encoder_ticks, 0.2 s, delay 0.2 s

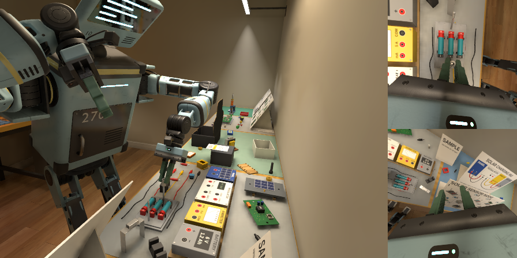R joints 105 53 -50 128 -107 107 11, 465 -250 404, 62 1 -79, 63 -61 49, 36. L joints 106 31 -107 115 -103 47 5, 406 11 101, 6 -46 -88, -99 -13 0, 12. Torso joints 462. Base. Camera 870 -529 505, -52 81 -29, 83 55 5
3248,2649,1480,3499,831,3266,2173,36,3252,2401,833,3354,876,2580,2099,12,462,0,0,2048

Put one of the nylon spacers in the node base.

3248,2650,1480,3499,831,3266,2173,36,3240,2398,829,3346,863,2573,2099,0,462,0,0,2048
